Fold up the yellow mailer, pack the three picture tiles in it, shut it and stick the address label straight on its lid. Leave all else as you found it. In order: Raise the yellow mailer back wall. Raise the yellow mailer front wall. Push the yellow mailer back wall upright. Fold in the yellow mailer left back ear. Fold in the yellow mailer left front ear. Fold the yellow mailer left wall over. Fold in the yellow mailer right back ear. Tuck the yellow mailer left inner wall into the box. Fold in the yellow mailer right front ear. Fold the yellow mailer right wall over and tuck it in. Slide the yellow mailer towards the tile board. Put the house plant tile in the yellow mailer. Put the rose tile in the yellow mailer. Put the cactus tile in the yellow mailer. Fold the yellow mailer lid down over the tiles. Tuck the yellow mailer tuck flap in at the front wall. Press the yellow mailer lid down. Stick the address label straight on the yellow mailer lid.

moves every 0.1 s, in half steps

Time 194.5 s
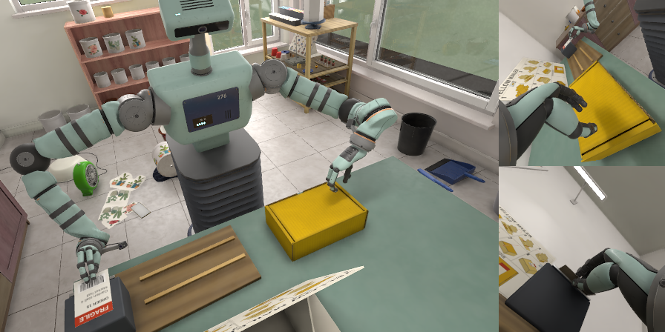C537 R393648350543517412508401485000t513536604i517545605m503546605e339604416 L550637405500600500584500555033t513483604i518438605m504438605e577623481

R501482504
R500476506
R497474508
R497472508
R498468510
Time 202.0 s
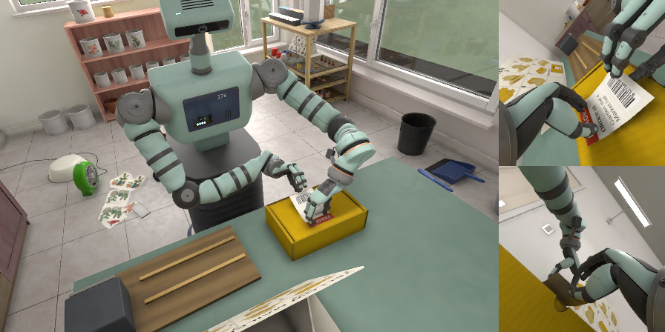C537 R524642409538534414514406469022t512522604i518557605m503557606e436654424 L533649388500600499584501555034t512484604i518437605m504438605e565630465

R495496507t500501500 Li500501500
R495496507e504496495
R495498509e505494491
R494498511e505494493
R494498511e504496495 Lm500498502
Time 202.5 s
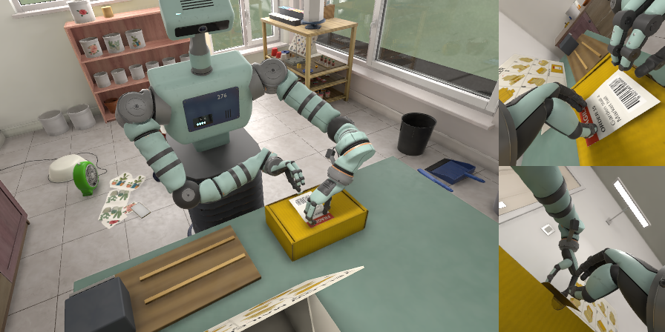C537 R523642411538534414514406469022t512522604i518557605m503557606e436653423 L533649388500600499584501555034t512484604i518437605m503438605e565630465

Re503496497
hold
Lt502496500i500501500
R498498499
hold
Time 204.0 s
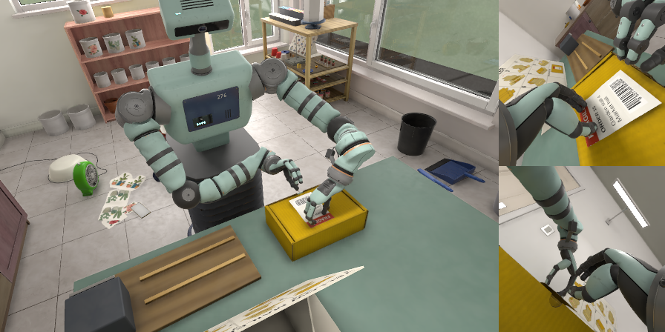C537 R522642414538534414514406469022t512522604i518557605m503557606e436653423 L533649388500600499584501555032t513482604i518438605m503439605e565630465

R476494525e490512509 Lt500500501
R467490526e481518512 L499506502
R459486525e474520514 L498492506t499501500
R448484519502498501500t500494500i500506500m500506499e461518501 L491486518i500499500
R436480506504492501500t500488500i500512500m500511499 L481486540m500498500
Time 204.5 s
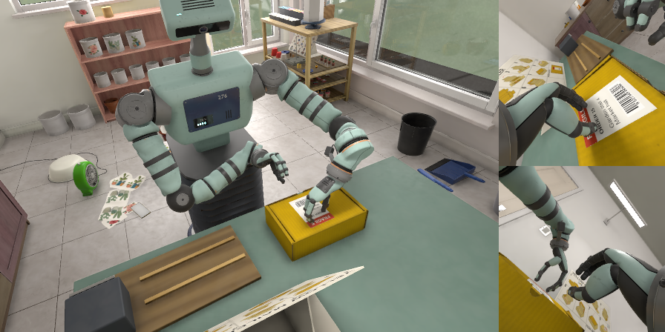C537 R511639420539536415516407468028t512520604i518560605m503560605e429658425 L532647390500600500583500555034t513483605i518439605m503434607e566630466

R427476495506488502500t500484500i500516500m500515500 L479496546t500501500m500502499
R423474489506486502500t500482500i500517500m500518500 L484506532m500504499
R423476485506486502500t500482500i500518500m500518500e427486448 L489514517m500503499e494518511
R422478480506486502500t501484499i500515499m500517500 L495518507
R440482484506490502500t501488499 L499516502
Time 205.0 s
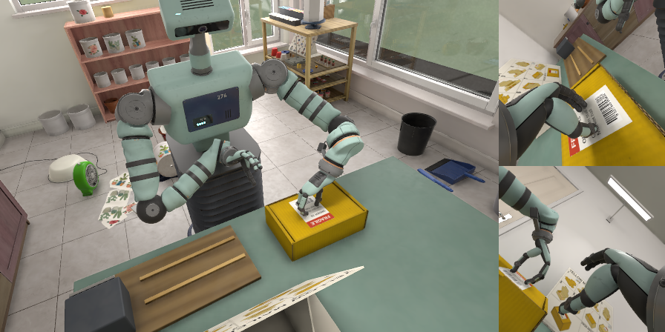C537 R490633417550542424523409465080t513494604i518586605m503586605e409656413 L529649396500600499584501555033t512484605i518438605m503438605e567633472

R472490494i500505499
R496498499500500500500 L501506503
L501490504502500501500
L494484517
L482484538
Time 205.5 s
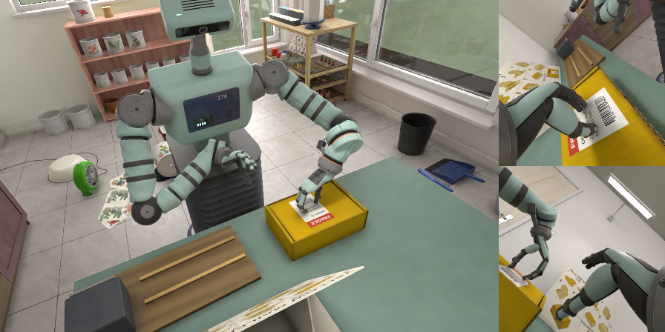C537 R489633416550542425523409465081t513489603i518589604m503589605e406655411 L528647399500600500583500555033t512484605i518438605m503438605e568632473

L479494546
R497496503 L483504534
L491512518
L495520507e489520507
L497516501
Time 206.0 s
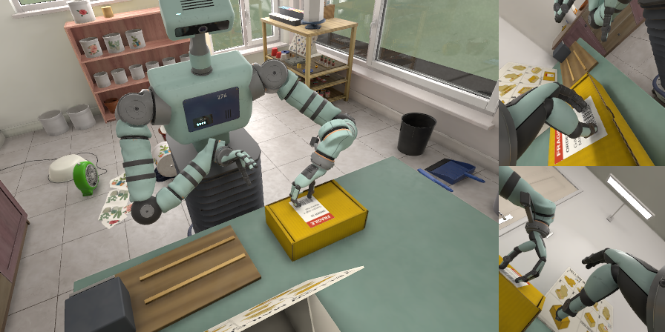C537 R489632416550542424523409465081t513489603i518589604m503589605e406655411 L525649405500600500583500555033t512484605i518438605m503438605e569635478

L499512502
L499502502
L500484500t501499500
L508464507t501505500i501493500m500493501
L522452521t500511500i500488500m500488500
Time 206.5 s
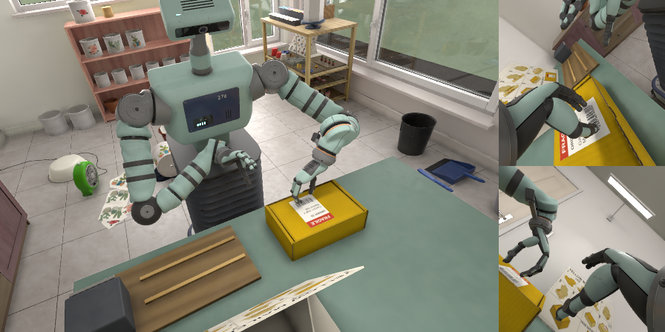C537 R489633416550542424523409465081t513489603i518589604m503589605e406655411 L526646406500600500583500555035t513484605i518437605m503437606e571632478

L537450533t500516500i500484500m500484500
L551452542t500518500i500483500m500483500e531468539
L558454547t500518498i500487499m500483499e530468547
L559456547i500492499m500489499e529464549
L559454547i500495499e526462550
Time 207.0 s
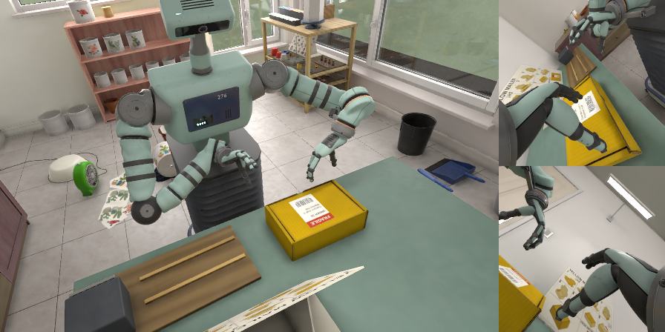C537 R489633416550542424523409465081t513489603i518589604m503589605e406655411 L542632418500600499583501555081t512509603i518413605m503411605e579622489

L559454547m500498500e524460551
L546464538e516468538
L521482518
hold
hold
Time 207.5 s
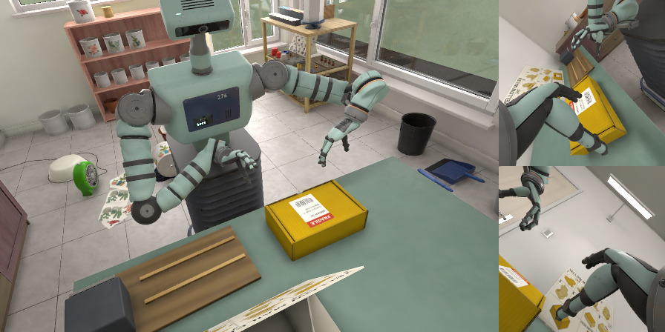C537 R489633416550542424523409465081t513489603i518589604m503589605e406655411 L550627424500600500584500555081t512511603i518411604m503410605e583616498

hold
hold
hold
R497498503 L495498502
hold
L497496501
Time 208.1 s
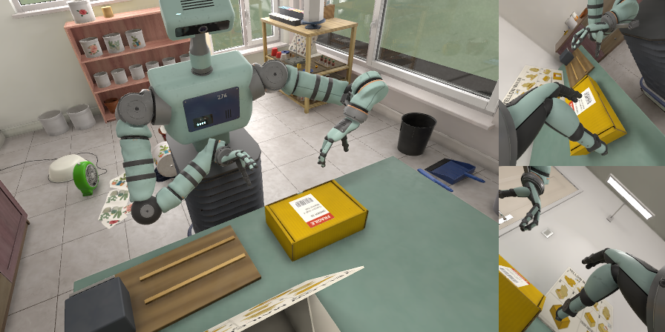C537 R489633416550542424523409465081t513489603i518589604m503589605e406655412 L549627424500600500583500555081t512511603i518411604m503410605e583616498

hold
hold
hold
hold
hold
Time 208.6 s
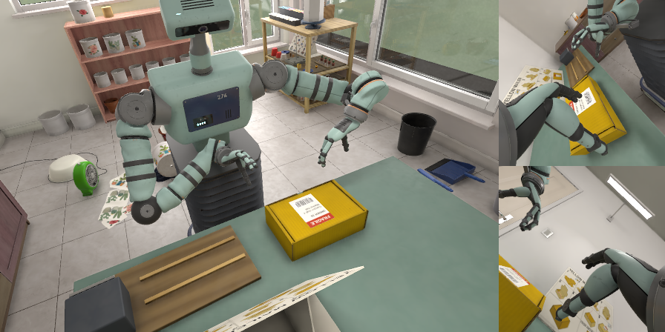C537 R489633416550542424523409465081t513489603i518589604m503589605e406655412 L550627424500600500583500555081t512511603i518411604m503410605e583616498

hold
hold
hold
hold
hold
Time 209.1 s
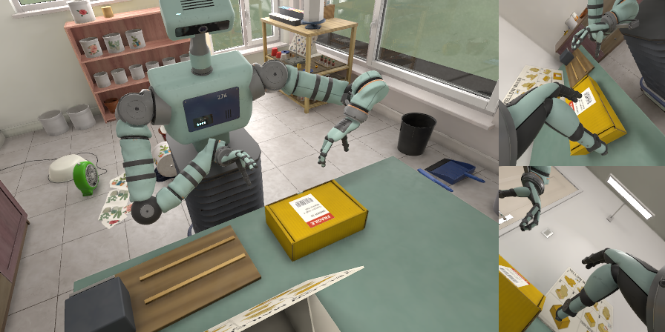C537 R489633416550542424523409465081t513489603i518589604m503589605e406655412 L550627424500600500583500555081t512511603i518411604m503410605e583616498

done
